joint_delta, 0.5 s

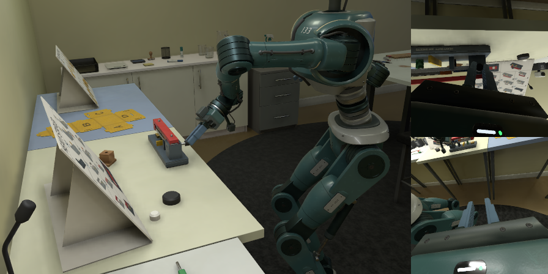R joints -57 2 83 122 -58 102 -81, 80 -400 125, 68 57 -47, 64 -77 0, 25. L joints 97 25 -127 114 -138 95 120, 488 206 65, 62 50 -60, -44 86 26, 15. Torso joints 361. Base. Camera 295 1312 524, 12 -92 -37, -99 -11 -4

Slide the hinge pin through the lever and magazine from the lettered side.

L502508498482496481482494 B500500500
